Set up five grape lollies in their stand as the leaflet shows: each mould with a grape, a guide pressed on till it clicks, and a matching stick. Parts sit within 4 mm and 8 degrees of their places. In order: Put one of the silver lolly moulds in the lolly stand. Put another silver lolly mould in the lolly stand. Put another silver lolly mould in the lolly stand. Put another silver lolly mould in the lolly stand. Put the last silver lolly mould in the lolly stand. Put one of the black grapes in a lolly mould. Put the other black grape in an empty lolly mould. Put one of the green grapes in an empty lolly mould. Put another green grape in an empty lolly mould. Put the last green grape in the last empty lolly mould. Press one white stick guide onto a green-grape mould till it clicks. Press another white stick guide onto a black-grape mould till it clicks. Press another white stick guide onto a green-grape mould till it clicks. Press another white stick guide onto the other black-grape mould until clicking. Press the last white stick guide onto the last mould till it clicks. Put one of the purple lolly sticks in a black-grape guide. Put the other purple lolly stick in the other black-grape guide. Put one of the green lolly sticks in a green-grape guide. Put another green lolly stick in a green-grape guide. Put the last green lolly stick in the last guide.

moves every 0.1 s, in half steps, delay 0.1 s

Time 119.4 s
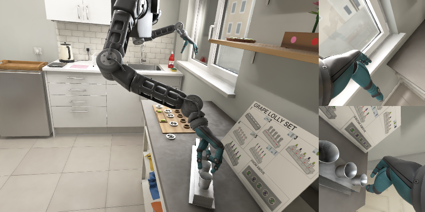C521 R545603388478582447592500461015t515525624i515568625m507543572r490540565e450533445 L564539671500600500401500517096t515512623i521394624m504394625r487393622e455518682

R483498580500472500500e443484499
R477508597500466500500m499501502e437484505
R473510604500464500500e439482506
R474510606500462500500e443480506
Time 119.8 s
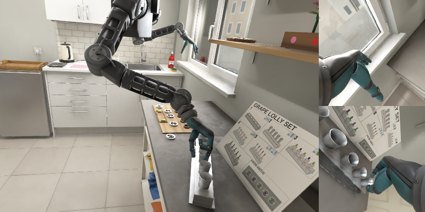C521 R541603407490582443599500483016t515525624i515568625m506544574r490540565e438529446 L564539671500600500401500517096t515512623i521394624m504394625r487393622e455518682

R475510608500462500500e449480507
R474510609500462500500
R475510608500462500500
R474512606500462500500
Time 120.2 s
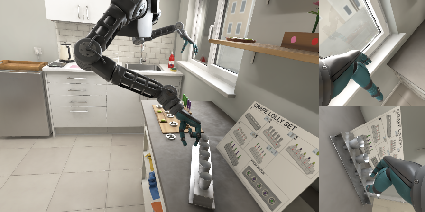C521 R536605430507582443599500511016t515525624i515568625m506544574r490540565e428526447 L564539671500600500401500517096t515512623i521394624m504394625r487393622e455518682

R474510606500462500500
R474510606501462502500
R476510605501462502500
R476510605500462500500
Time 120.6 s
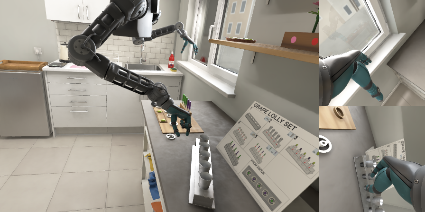C521 R531607453522582447593500538016t515525624i515568625m506544574r490540565e422523449 L564539671500600500401500517096t515512623i521394624m504394625r487393622e455518682

R474510606500462500500
R474510606500462500500
R475510603500462500500
R473510604503462500500e509498489
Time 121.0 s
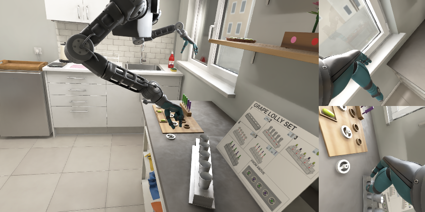C521 R527609473534581453581500559016t515525624i515568625m506544574r490540565e420523450 L564539671500600500401500517096t515512623i521394624m504394625r487393622e455518682

R476510605503460500500e517500486
R478510604500460500500e521506488
R476510605500462500500e526510492
R475510603500462500500
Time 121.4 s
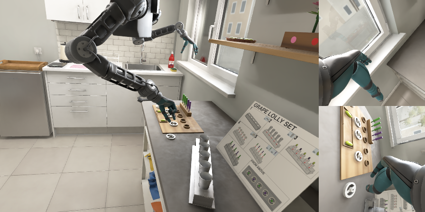C521 R521611498547581466558500581016t515525624i515568625m506544574r490540565e424524448 L564539671500600500401500517096t515512623i521394624m504394625r487393622e455518682

R476510602500462500500
R478510604501462502500
R478510604501462502500
R476510602501462502500
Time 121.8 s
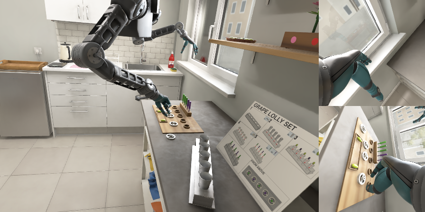C521 R517612518554581478537500593016t515525624i515568625m506544574r490540565e429527448 L564539671500600500401500517096t515512623i521394624m504394625r487393622e455518682

R476510605501462502500
R478508604501462502500
R479510603500462500500
R478510601500462500500
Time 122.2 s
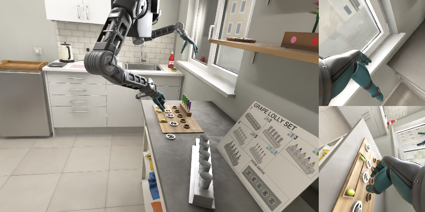C521 R512614541558581494510500599016t515525624i515568625m506544574r490540565e441534449 L564539671500600500401500517096t515512623i521394624m504394625r487393622e455518682

R479512593501464502500
R485514579500470503500
R490522551500480503500
R493526529501490502500
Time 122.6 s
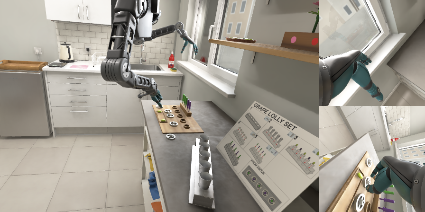C521 R508617559558581507486501599016t515525624i515568625m506544574r490540565e455540454 L564539671500600500401500517096t515512623i521394624m504394625r487393622e455518682

R497518510
hold
hold
hold
hold
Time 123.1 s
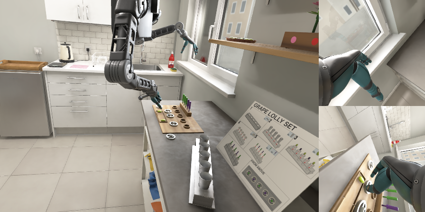C521 R507620562557582509484500599016t515525624i515568625m506544574r490540565e458542457 L564539671500600500401500517096t515512623i521394624m504394625r487393622e455518682

R500504500t500503500i500498500
R500510500t501506499i501494499m500500498r500501498
R498516501t500502500i500498500m501500500r500500501
R498522501t500505499i500495499m500500498r500500499
R498526501t499500500i499500500m500500501r500500501
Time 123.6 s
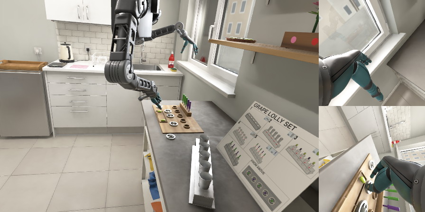C521 R507623562557582509484500599010t516529624i516565625m506544573r490540565e458543458 L564539671500600500401500517096t515512623i521394624m504394625r487393622e455518682

R500526500t500504499i500496499m500500499r500500499
R501516492t500499500i500499500m500500501r500500501
R502506486t500503499i500496499m500500498r500500499
R502506489t500497501i500503501m500500501r500500501
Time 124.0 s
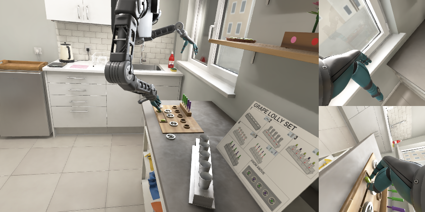C521 R507627561557582509484500599006t515531623i515562625m506544573r490540565e458544459 L564539671500600500401500517096t515512623i521394624m504394625r487393622e455518682

R502512496t500502500i500499500r500501500
R502514499t500503500i500498500m500500498r500501498
R502512499t500499500i500501500m500500501r500500501
hold
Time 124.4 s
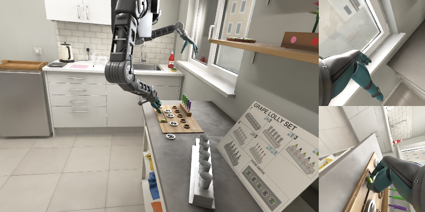C521 R508629560557582509484500599005t515533624i515562625m507544572r490541564e458544459 L564539671500600500401500517096t515512623i521394624m504394625r487393622e455518682

Rt500497501
R500502500i499503501
Rt500502500i500500501r500500499
Rt501506498i501496499m500500497r500500497
Ri501495499
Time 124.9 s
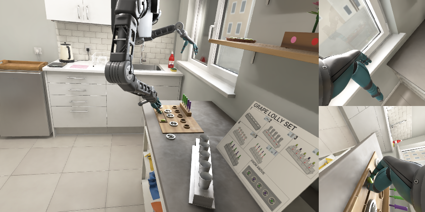C521 R508629560557582509484500599007t515531624i515562625m507543574r490540566e458544459 L564539671500600500401500517096t515512623i521394624m504394625r487393622e455518682

R499502498t500505499m500500497r500500497
Rt500503500m500500497r500500497
Rm500500497r500500497
Rm500500497
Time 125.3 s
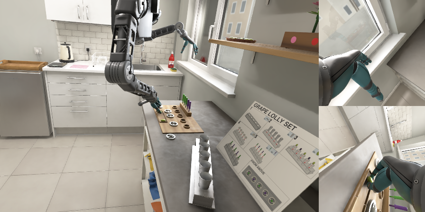C521 R508629560557582509484500599004t515533624i516562625m507544570r490541561e458544459 L564539671500600500401500517096t515512623i521394624m504394625r487393622e455518682

Rt500504499m500500497r500501498
Ri500495499
hold
R499500498i501495499
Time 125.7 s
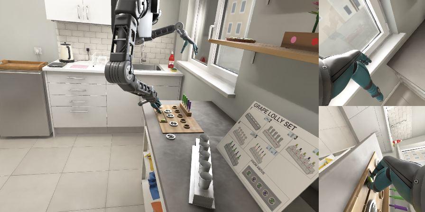C521 R508629560557582509484500599004t515534624i515561625m507544566r490541559e458544459 L564539671500600500401500517096t515512623i521394624m504394625r487393622e455518682

R499484498
R500466497
R506456488501504504500t500503500i500497499m500500501
R510456473500510507500r500500501
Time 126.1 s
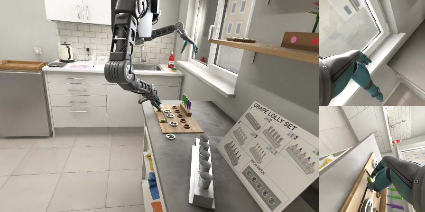C521 R508625559557582509484500599004t515533624i516561625m507544566r490541559e458543457 L564539671500600500401500517096t515512623i521394624m504394625r487393622e455518682

R517466451499516513500
R522478431500524517500t501504499i501496499
R532484417499528520500
R530486413501530522500
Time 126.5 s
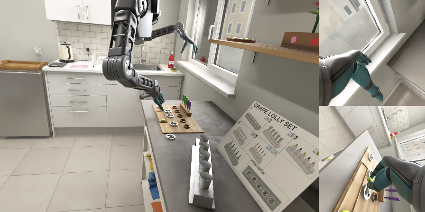C521 R512619547549587501498499600004t515533624i516561625m507544567r490542560e458538449 L564539671500600500401500517096t515512623i521394624m504394625r487393622e455518682

R531488412502530523500
R533488411503530522500
R534486410505530521500
R532488409505530521500
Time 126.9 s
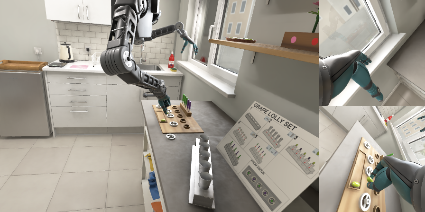C521 R518616528533594494520499598004t515533624i516561625m507544567r490542560e460529440 L564539671500600500401500517096t515512623i521394624m504394625r487393622e455518682

R532488409506530523500
R533486411508530521500
R532488409509530520500
R532488409509530520500
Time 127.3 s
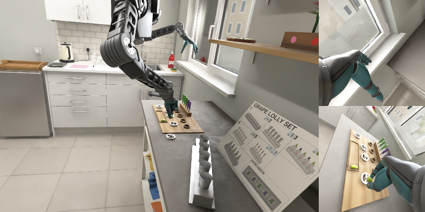C521 R524613507514599494543499590004t515533624i516561625m507544567r490542560e463515429 L564539671500600500401500517096t515512623i521394624m504394625r487393622e455518682

R530488408511530519500
R530488410513528518500
R528490412513528518500
R529490416511528516500
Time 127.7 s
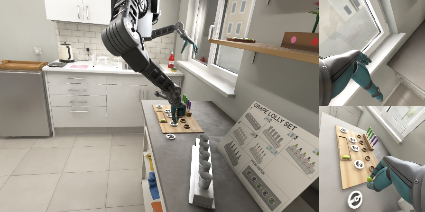C521 R530611488500600501561500579004t515533624i516561625m507544567r490542560e466504423 L564539671500600500401500517096t515512623i521394624m504394625r487393622e455518682

R526490416513528515500e493476490
R527490413516528516500
R527488410519530516500
R530486408519530513500
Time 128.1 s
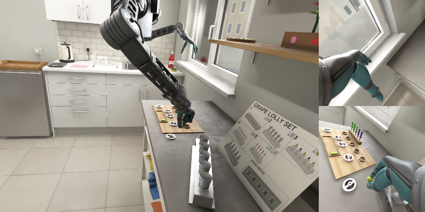C521 R536609470489599512577500564004t515533624i516561625m507544567r490542560e464500422 L564539671500600500401500517096t515512623i521394624m504394625r487393622e455518682

R529488406519530513500
R529490406521530512500
R529490409520530511500
R528490407520532511500
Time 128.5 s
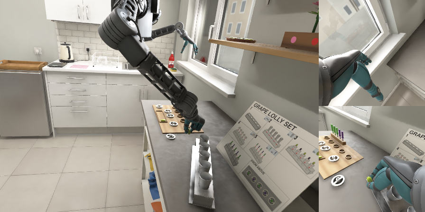C521 R541607453485595527587500548004t515533624i516561625m507544567r490542560e464500422 L564539671500600500401500517096t515512623i521394624m504394625r487393622e455518682

R528490407521530509500
R528490407522530507500
R528490407521530505500
R526490408521530505500
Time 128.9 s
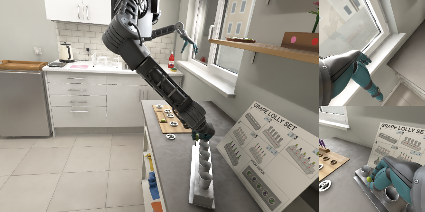C521 R548604431488588546597499525004t515533624i516561625m507544567r490542560e467506424 L564539671500600500401500517096t515512623i521394624m504394625r487393622e455518682

R524496422518526505500e531542523
R516508440514520502500e534544527
R506522464508512501500
R505530482503506500500
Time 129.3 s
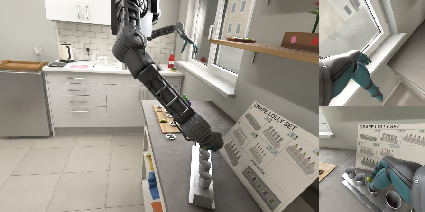C521 R552605419494582557599499511004t515533624i516561625m507544567r490542560e474515430 L564539671500600500401500517096t515512623i521394624m504394625r487393622e455518682

R503526493
hold
hold
hold
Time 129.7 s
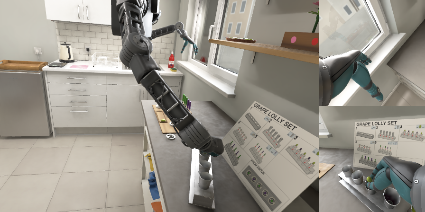C521 R552608418495582557600500510004t515533624i516561625m507544567r490542560e477517432 L564539671500600500401500517096t515512623i521394624m504394625r487393622e455518682

hold
R496498498
R494496495
R495496493
R499496498e494506502
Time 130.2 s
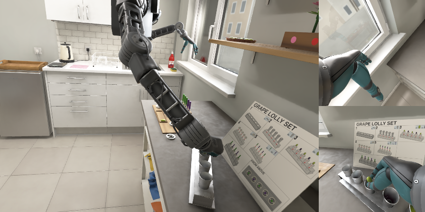C521 R551608417495582557600500510004t515533624i516561625m507544567r490542560e477517431 L564539671500600500401500517096t515512623i521394624m504394625r487393622e455518682

hold
R498500501
hold
hold
R500498500t500502500i500498500
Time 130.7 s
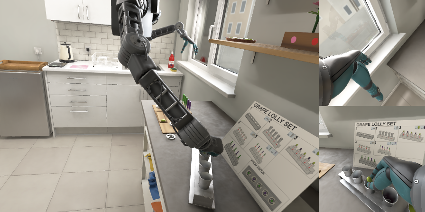C521 R551607417495582557600500510004t515533624i516561625m507544567r490542560e476517432 L564539671500600500401500517096t515512623i521394624m504394625r487393622e455518682

Rt501500500i500499500
Rt500498500i500502500
Rt500496500i500504500
R500498500t500492500i500507500m500500502r500500502
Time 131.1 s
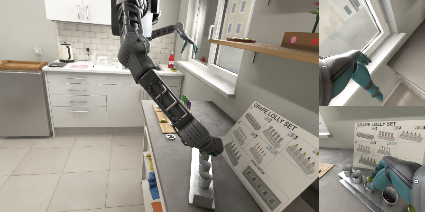C521 R551607417495582557600500510006t516532625i516562625m507544567r490542560e476517431 L564539671500600500401500517096t515512623i521394624m504394625r487393622e455518682

R500494500t500494500i500505500m500499503r500499504
R500482503500498500500i499503500m500499504r500499504
R497470510500496500500m499500504r500499503
R493472525500490500500r500500502
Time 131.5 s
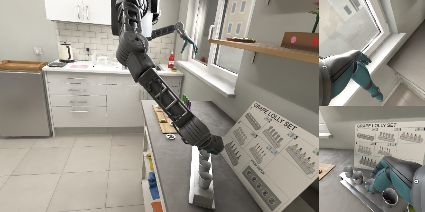C521 R551604418494582557599500511015t515525625i515568625m507543572r490540564e473515429 L564539671500600500401500517096t515512623i521394624m504394625r487393622e455518682

R488486545500480500500
R485502569500472500500m500501502r500500501
R481510584501466502500
R478512594501462502500m500500501
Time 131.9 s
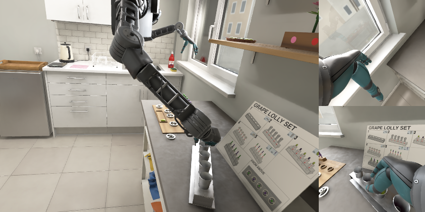C521 R547603431483582555596500529016t515525625i515569626m506544574r490540566e469513428 L564539671500600500401500517096t515512623i521394624m504394625r487393622e455518682

R479512595500460500500e503500500
R478514594500462500500e508502501
R479512593502462499500
R478514594500462500500
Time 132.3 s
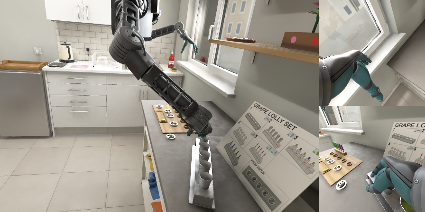C521 R543605448470582549586500552016t515525625i515569626m506543574r490540566e470513428 L564539671500600500401500517096t515512623i521394624m504394625r487393622e455518682

R478514594500460500500
R479512593500460500500
R481512594500462500500
R478514594500462500500
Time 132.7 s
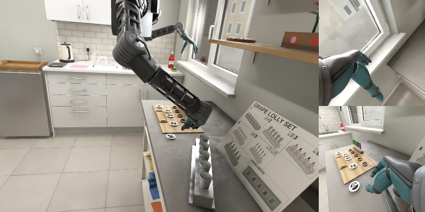C521 R537608470456582537565500576016t515525625i515569626m506543574r490540566e473518431 L564539671500600500401500517096t515512623i521394624m504394625r487393622e455518682

R476514595500462500500e530520518
R477512597500462500500e534520520
R476512595500462500500
R476514595501462502500
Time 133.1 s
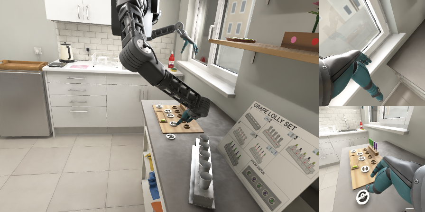C521 R532611490448582524541500591016t515525625i515569626m506543574r490540566e479522436 L564539671500600500401500517096t515512623i521394624m504394625r487393622e455518682

R476514595500462500500
R477512597500462500500
R476512595500462500500
R476514595500462500500
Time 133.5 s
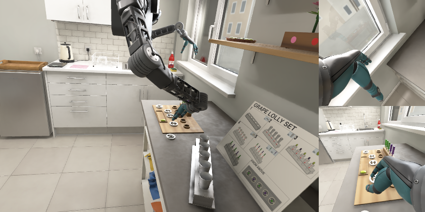C521 R527613507444582510518500598016t515525625i515569626m506543574r490540566e485527442 L564539671500600500401500517096t515512623i521394624m504394625r487393622e455518682

R476514595500462500500e549526556
R478514587500464500500
R483516573500470500500
R486524549500480500500
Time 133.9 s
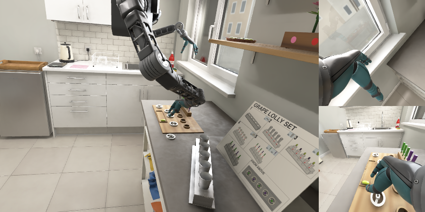C521 R522616525443582495491499600016t515525625i515569626m506543574r490540566e495533454 L564539671500600500401500517096t515512623i521394624m504394625r487393622e455518682

R492528527500490500500
R499518508
hold
R500500500
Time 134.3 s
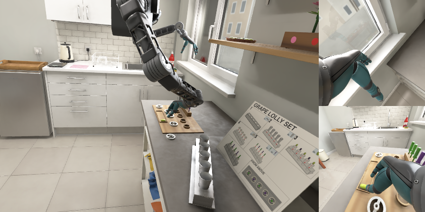C521 R521621530443582491484499599016t515525625i515569626m506543574r490540566e498536462 L564539671500600500401500517096t515512623i521394624m504394625r487393622e455518682

hold
hold
R497504495t500503499i500497499
R493510490t500507499i501494499m500500498r500500498
R486516488497500500500t500502500i500499500m500501500r500500501
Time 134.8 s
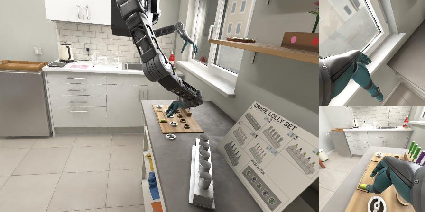C521 R520621530443582491484499599013t515527624i515567625m506543574r490540566e498536462 L564539671500600500401500517096t515512623i521394624m504394625r487393622e455518682

R480522489t500504499i500496499m500500499r500500499
R474526491t499500501i499499501m500500501r500500501
R474526494t500502500i500498500
R484516501t500504499i500496499m500500498r500500498
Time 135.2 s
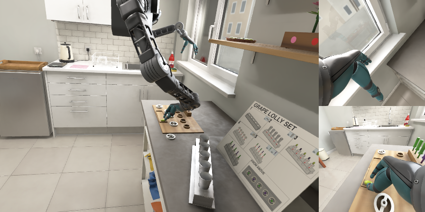C521 R516626528443582490484501599009t515530624i515564625m506543573r490540565e495537461 L564539671500600500401500517096t515512623i521394624m504394625r487393622e455518682

R492506510t500499500i500499500m500500501r500500501
R499500516r500500501
R499502516
R498506511
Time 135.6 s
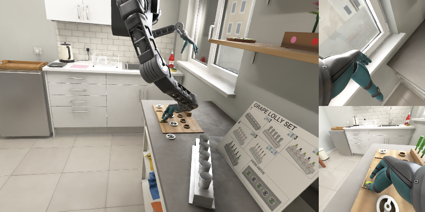C521 R514627530443582490484501599008t515530624i515563625m506543574r490540566e495538462 L564539671500600500401500517096t515512623i521394624m504394625r487393622e455518682

R499512506
R500514503
R503512500
R502506499
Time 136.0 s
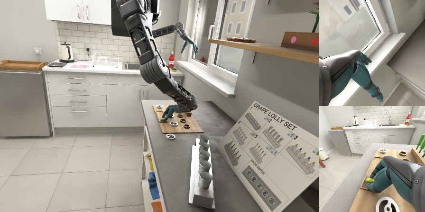C521 R514630531443582490484501599009t515530624i515563625m506543574r490540566e495539464 L564539671500600500401500517096t515512623i521394624m504394625r487393622e455518682

Rt499500500i499501500
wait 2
Rt499502500i500498500
R499502498t499506499i500495499m500500498r500500498
Rm500500497r500500497
Rt500505499i501495499m500500497r500500497
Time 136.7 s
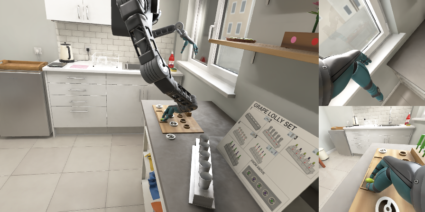C521 R514630531443582490484501599005t516532624i516561625m506543573r490540565e495539464 L564539671500600500401500517096t515512623i521394624m504394625r487393622e455518682

Rm500500497r500500497
Rm500500497r500500497
Rt499505499i500496499m500500497
Rm500500497r500501498
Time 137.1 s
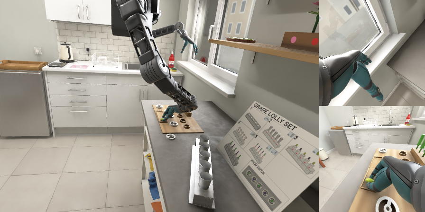C521 R514630531443582490484501599004t516533624i516560625m506543569r490540561e495539464 L564539671500600500401500517096t515512623i521394624m504394625r487393622e455518682

hold
hold
R499482498
R499462496502500499500
R505452487501504494500
